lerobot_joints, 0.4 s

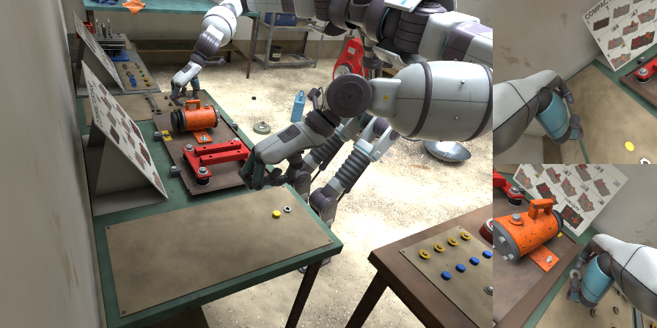R joints 90 73 -88 123 41 -49 54, 618 -292 48, -1 1 -100, 97 23 0, 11, tips 24 35 134, 26 77 136, 8 54 86. L joints 108 83 -92 119 61 -52 42, 649 417 175, 0 0 -100, -100 8 0, 16, tips 24 -33 133, 26 -84 135, 9 -54 93. Torso joints 453. Base. Camera 979 856 608, -42 -70 -57, -89 44 12
{"right_j1.pos": 90.0, "right_j2.pos": 72.7, "right_j3.pos": -88.3, "right_j4.pos": 122.9, "right_j5.pos": 40.8, "right_j6.pos": -48.9, "right_j7.pos": 53.9, "right_grip.pos": 9, "right_thumb_x.pos": 24.2, "right_thumb_y.pos": 34.6, "right_thumb_z.pos": 133.7, "right_index_x.pos": 26.2, "right_index_y.pos": 77.5, "right_index_z.pos": 135.6, "right_middle_x.pos": 8.4, "right_middle_y.pos": 54.3, "right_middle_z.pos": 85.7, "left_j1.pos": 108.2, "left_j2.pos": 82.9, "left_j3.pos": -91.5, "left_j4.pos": 119.2, "left_j5.pos": 60.9, "left_j6.pos": -52.1, "left_j7.pos": 41.5, "left_grip.pos": 14, "left_thumb_x.pos": 24.1, "left_thumb_y.pos": -32.6, "left_thumb_z.pos": 132.9, "left_index_x.pos": 25.9, "left_index_y.pos": -84.0, "left_index_z.pos": 135.1, "left_middle_x.pos": 8.5, "left_middle_y.pos": -54.1, "left_middle_z.pos": 92.7, "t1.pos": 452.8, "forward.pos": 0.0, "left.pos": 0.0, "turn_left.pos": 0.0}

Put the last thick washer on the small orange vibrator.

{"right_j1.pos": 88.5, "right_j2.pos": 66.4, "right_j3.pos": -87.6, "right_j4.pos": 124.3, "right_j5.pos": 34.0, "right_j6.pos": -57.4, "right_j7.pos": 64.9, "right_grip.pos": 7, "right_thumb_x.pos": 24.2, "right_thumb_y.pos": 35.7, "right_thumb_z.pos": 132.3, "right_index_x.pos": 26.1, "right_index_y.pos": 75.8, "right_index_z.pos": 134.7, "right_middle_x.pos": 8.4, "right_middle_y.pos": 54.3, "right_middle_z.pos": 86.4, "left_j1.pos": 108.2, "left_j2.pos": 82.9, "left_j3.pos": -91.5, "left_j4.pos": 119.3, "left_j5.pos": 60.9, "left_j6.pos": -52.1, "left_j7.pos": 41.6, "left_grip.pos": 13, "left_thumb_x.pos": 24.1, "left_thumb_y.pos": -32.4, "left_thumb_z.pos": 132.9, "left_index_x.pos": 26.0, "left_index_y.pos": -84.0, "left_index_z.pos": 135.0, "left_middle_x.pos": 8.5, "left_middle_y.pos": -53.9, "left_middle_z.pos": 92.2, "t1.pos": 452.9, "forward.pos": 0.0, "left.pos": 0.0, "turn_left.pos": 0.0}
